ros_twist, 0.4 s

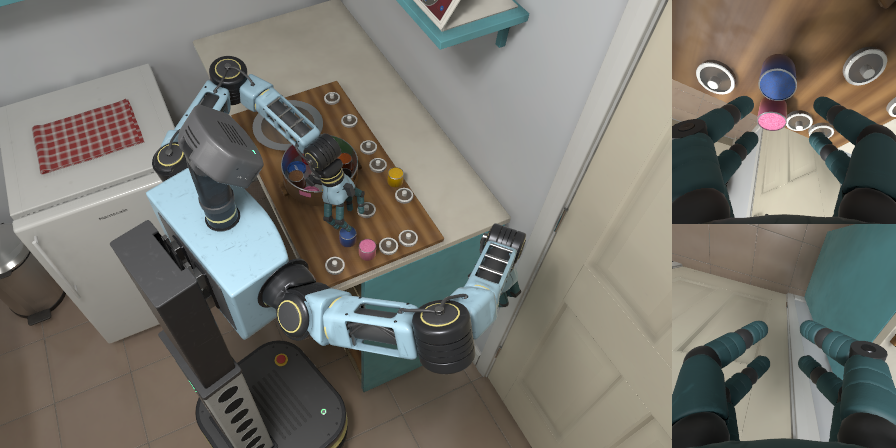R 482 -380 149, 10 0 -99, 0 100 0, 26, tips 19 -21 131, 19 21 131, -19 21 131, -19 -21 131. L 384 17 119, 10 -29 -95, 95 32 0, 50, tips 19 33 131, 19 -34 131, -19 -33 131, -19 33 131. Base. Camera -180 -681 1337, 35 47 -81, 77 -64 -4

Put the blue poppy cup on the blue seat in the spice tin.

right_twist: {linear: {x: 0.000, y: 0.000, z: 0.000}, angular: {x: 0.00, y: 0.00, z: 0.00}}
right_gripper: {position: 0.026}
right_thumb: {thumb_x: 0.000, thumb_y: 0.000, thumb_z: 0.000}
right_index: {index_x: 0.000, index_y: 0.000, index_z: 0.000}
right_middle: {middle_x: 0.000, middle_y: 0.000, middle_z: 0.000}
right_ring: {ring_x: 0.000, ring_y: 0.000, ring_z: 0.000}
left_twist: {linear: {x: -0.003, y: -0.021, z: -0.016}, angular: {x: -0.01, y: -0.01, z: -0.06}}
left_gripper: {position: 0.050}
left_thumb: {thumb_x: 0.000, thumb_y: 0.000, thumb_z: 0.000}
left_index: {index_x: 0.000, index_y: 0.000, index_z: 0.000}
left_middle: {middle_x: 0.000, middle_y: 0.000, middle_z: 0.000}
left_ring: {ring_x: 0.000, ring_y: 0.000, ring_z: 0.000}
cmd_vel: {linear: {x: 0.000, y: 0.000}, angular: {z: 0.000}}
